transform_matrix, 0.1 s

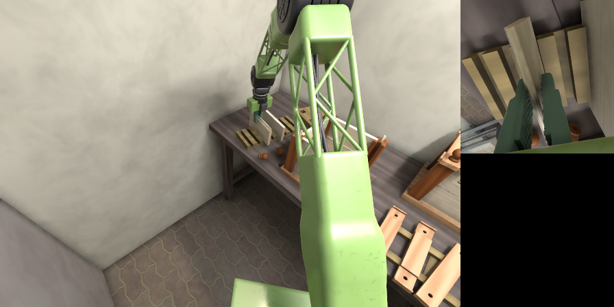R 887 220 77, 0 0 -100, 58 -81 0, 12. Base. Camera 20 208 723, 69 12 -71, 17 -99 0
matrix: 0.814 0.581 -0.002 0.887 0.581 -0.814 0.003 0.220 0.000 -0.004 -1.000 0.077; gripper: 0.012
base: 0.000 0.000 0.000

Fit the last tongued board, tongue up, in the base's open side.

matrix: 0.814 0.581 -0.003 0.887 0.581 -0.814 0.002 0.220 -0.001 -0.004 -1.000 0.117; gripper: 0.000
